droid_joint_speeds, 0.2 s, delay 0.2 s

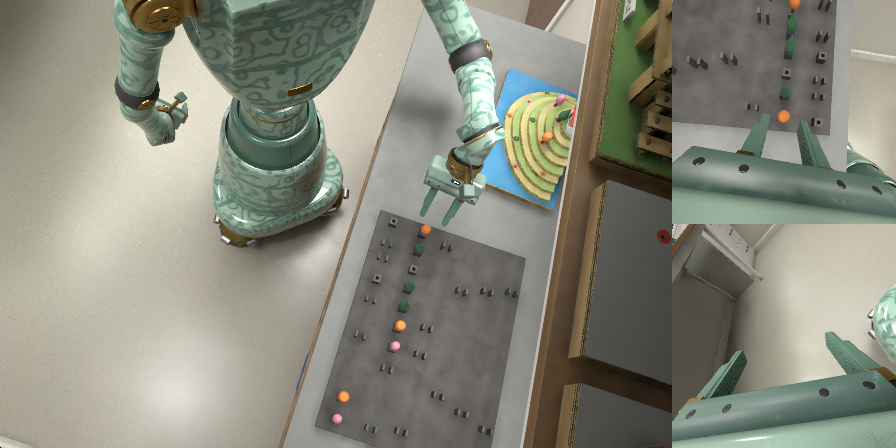R joints -2 20 -98 29 -83 51 26, -215 -260 529, -81 25 -53, 53 71 -47, 110. L joints 41 27 -31 104 83 -108 26, 530 145 934, 32 -36 -88, -75 -66 -1, 39. Torso joints 342. Base. Camera 759 -320 1945, -27 24 -93, 42 90 11

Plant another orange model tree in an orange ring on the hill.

[0.00, 0.00, 0.00, 0.00, 0.00, 0.00, 0.00, 0.00, -0.05, -0.02, 0.00, -0.04, -0.08, 0.07, -0.08, 0.64, 0.000, 0.000, 0.000, 0.00]
